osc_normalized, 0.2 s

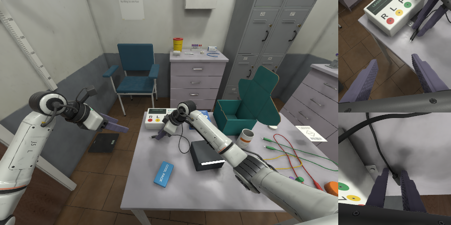R 588 -85 18, 28 43 -86, -83 56 1, 25. L 579 91 152, 34 -48 -81, -82 -57 0, 70. Base. Camera 152 -22 553, 74 -20 -65, -26 -96 0

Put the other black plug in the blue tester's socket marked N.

[0.010, 0.015, 0.033, 0.000, 0.000, 0.000, 0.51, 0.000, 0.000, 0.000, 0.000, 0.000, 0.000, -0.10, 0.000, 0.000, 0.000]
